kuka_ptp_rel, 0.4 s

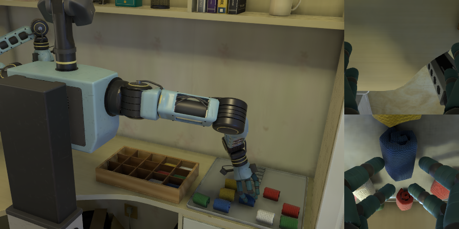R joints 82 81 -121 93 58 -62 33, 366 -565 51, -2 -42 -91, 100 -5 0, 39, tips 19 -27 131, 19 28 131, -19 16 128, -19 -16 128. L joints 131 91 -99 130 -69 114 -46, 311 340 394, 0 0 -100, 0 -100 0, 112, tips 19 66 131, 19 -66 131, -19 -66 131, -19 66 131. Torso joints 761. Base. Camera -772 -703 808, 86 36 -37, 40 -92 3

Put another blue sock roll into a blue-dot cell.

R: PTP_REL {A1 0.64, A2 0.82, A3 0.40, A4 0.81, A5 -0.01, A6 -0.92, A7 -0.57}
R: GRIP(20.3)
R: SET_thumb({thumb_x 0.0, thumb_y 0.9, thumb_z -0.1})
R: SET_index({index_x 0.0, index_y -1.0, index_z 0.0})
